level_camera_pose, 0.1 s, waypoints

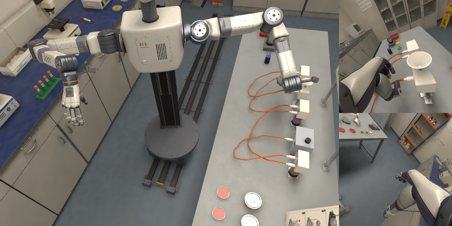R -469 812 669, 0 100 0, 2 0 -100, 96, tips 15 -12 123, 21 106 124, 4 106 125, -13 107 122, -28 104 102. L 539 998 905, 26 95 15, -3 16 -99, 13, tips 17 -27 107, 17 -67 108, 6 -43 74, -10 -40 66, -22 -40 59. Base. Camera 1928, -8 78 61, 100 10 0
R383703417500600500502500400096t500500500i500500500m500500500r500500500l500500500 L635749476526595515497516401013t500500500i500500500m500500500r500500500l500500500 B500500500

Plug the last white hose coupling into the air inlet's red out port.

R382703417 L617736482526595516497517402013r501500499l501500499
